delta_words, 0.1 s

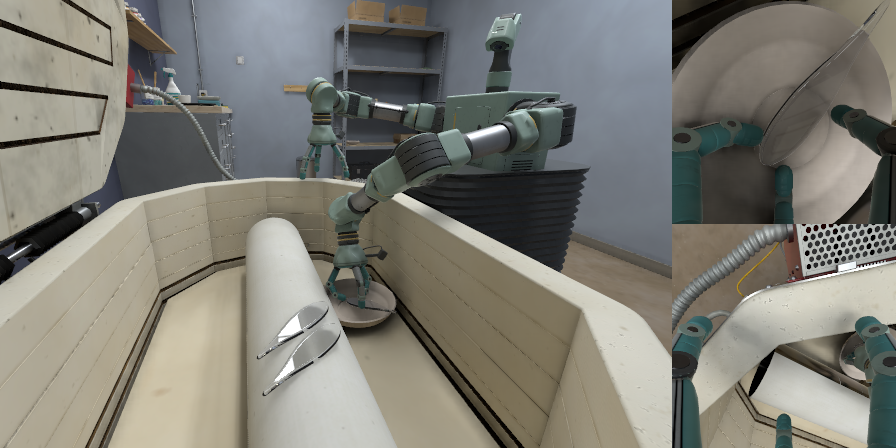R -44 180 1036, 0 100 0, 26 0 -96, 142, tips 0 -82 147, 71 41 147, -71 41 147. L 54 473 743, 11 92 -39, 26 -40 -88, 62, tips 0 58 147, 26 -15 134, -25 -15 133. Camera 555, 0 33 94, 100 -1 0

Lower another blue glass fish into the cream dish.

R tipaway 0 L right 1 up 3 close 1t500500500i500500500m501500500
